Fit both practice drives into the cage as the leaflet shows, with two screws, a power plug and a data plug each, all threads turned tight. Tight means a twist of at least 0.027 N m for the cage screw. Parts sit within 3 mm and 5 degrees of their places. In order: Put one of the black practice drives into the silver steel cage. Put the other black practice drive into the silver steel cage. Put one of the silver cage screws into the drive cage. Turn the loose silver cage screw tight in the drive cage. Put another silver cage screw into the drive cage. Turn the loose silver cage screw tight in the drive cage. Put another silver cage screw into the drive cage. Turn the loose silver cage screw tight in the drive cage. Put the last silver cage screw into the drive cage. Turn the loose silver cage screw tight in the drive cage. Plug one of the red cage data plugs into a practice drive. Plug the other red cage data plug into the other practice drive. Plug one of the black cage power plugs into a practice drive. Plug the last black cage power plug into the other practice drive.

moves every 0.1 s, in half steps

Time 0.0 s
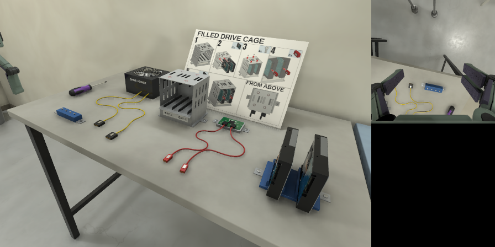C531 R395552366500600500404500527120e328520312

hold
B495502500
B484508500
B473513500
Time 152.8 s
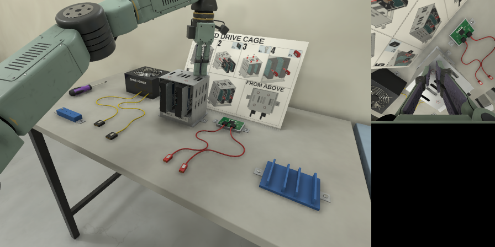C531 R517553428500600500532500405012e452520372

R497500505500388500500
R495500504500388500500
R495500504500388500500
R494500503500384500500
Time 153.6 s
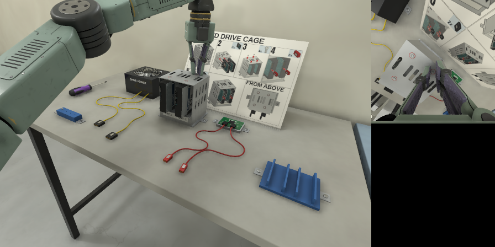C531 R514553429500600500597500526012e450518371

R500514500500470500500
hold
hold
R502514501499500502495
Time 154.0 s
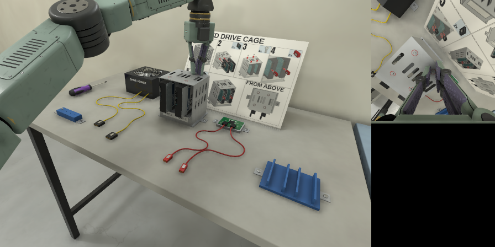C531 R514553429500600500594500533011e449518371

hold
hold
hold
R502512501500506500500
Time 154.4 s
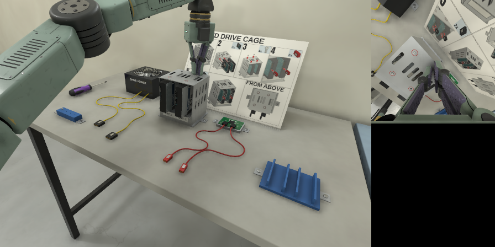C531 R514554429500600500594500533005e450518371

R504512502500532500500
R504512500500564500500
R506512501500594500500
R507512499499614502500
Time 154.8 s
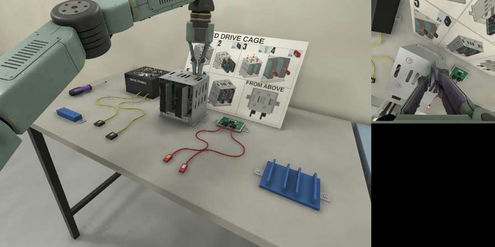C531 R515554429500600500599500486005e450519372

R508512498499626502500
R508512498500628500500
R507512495500628500500
R506512494500626500500
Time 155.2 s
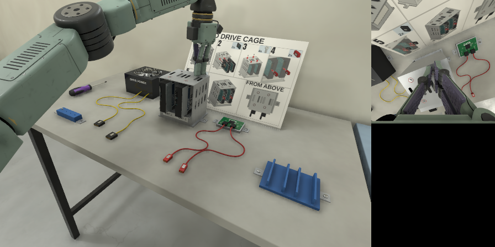C531 R516554428500600501552501415005e451520372

R506512494500624500500
R504512493498628499500
R501512494500628500500
R499512493500626500500
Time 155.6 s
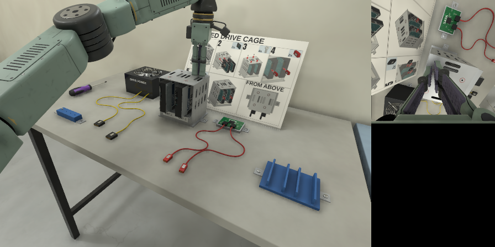C531 R516554427500600501468501405005e450521372

R498512495500628500500
R496512495497624501500
R497512496499608502500
R496512498500588500500
